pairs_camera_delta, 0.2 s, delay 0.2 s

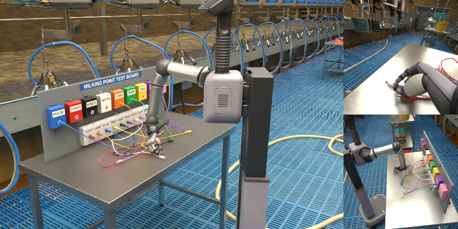R -58 198 1737, 53 84 -11, -56 24 -79, 0, tips 14 33 102, 15 45 102, 5 37 60, -9 34 54. Base. Camera 1530, 0 -95 -30

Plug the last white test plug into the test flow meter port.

position x=+5 y=+15 z=+1 grip=+11 thumb thumb_x=+0 thumb_y=-10 thumb_z=+2 index index_x=-2 index_y=+11 index_z=+3 middle middle_x=+0 middle_y=+0 middle_z=+2 ring ring_x=+0 ring_y=+0 ring_z=+1 | base forward=+0 left=+0 turn_left=+0.0
